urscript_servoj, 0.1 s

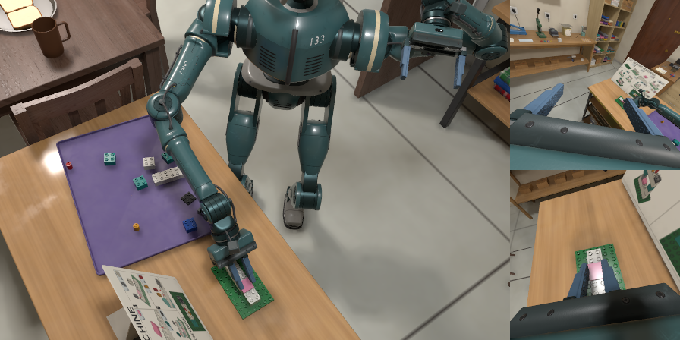R joints 78 19 -88 58 -98 37 -1, 698 -43 53, 54 45 -71, 65 -76 1, 23. L joints 38 97 30 136 -85 83 49, 328 312 465, 93 -5 -36, -4 -100 2, 110. Torso joints 333. Base. Camera 1192 -32 1264, -57 -2 -82, -12 99 6
servoj([1.3617, 0.3269, -1.5435, 1.0070, -1.7072, 0.6533, -0.0228]) # right
rq_move(201) # right
servoj([0.6693, 1.6843, 0.5161, 2.3812, -1.4864, 1.4528, 0.8634]) # left
rq_move(0) # left
set_torso([0.333])
set_base([0.000, 0.000, 0.0000])

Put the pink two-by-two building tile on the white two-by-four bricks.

servoj([1.3868, 0.4196, -1.5325, 1.1416, -1.6918, 0.6892, -0.0305]) # right
rq_move(147) # right
servoj([0.6675, 1.6893, 0.5167, 2.3819, -1.4850, 1.4491, 0.8657]) # left
set_base([0.000, 0.000, -0.0002])
